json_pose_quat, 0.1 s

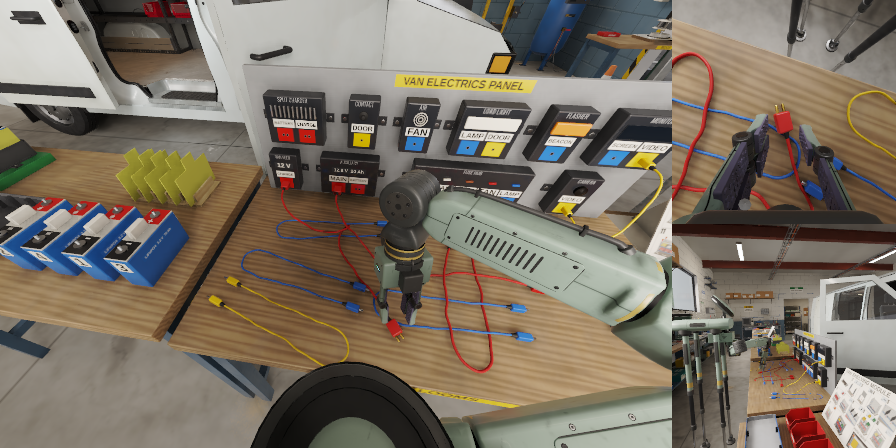R 463 -75 63, -25 -8 -96, -30 95 0, 36. Base. Head 8 46. Camera 236 12 531, 69 10 -72, 15 -99 0
{"arm": {"position": [0.463, -0.075, 0.063], "rotation": [0.132, 0.152, -0.979, 0.021], "gripper": 0.036}, "base": [0.000, 0.000, 0.000], "head": [0.146, 0.802]}

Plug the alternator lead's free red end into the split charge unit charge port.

{"arm": {"position": [0.465, -0.073, 0.053], "rotation": [0.126, 0.216, -0.968, 0.029]}}
